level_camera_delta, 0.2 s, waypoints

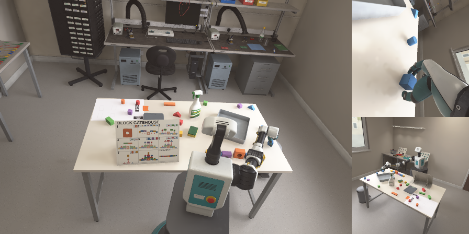R 874 1235 1270, 33 94 -10, 28 0 96, 51, tips 15 13 124, 23 80 126, 7 80 125, -10 40 66, -21 39 60. Base. Camera 1256, 6 63 77, 100 -10 0

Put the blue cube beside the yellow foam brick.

R500501500500500500500t500500500i500501500m500501500r500500500l501500499 B500500500
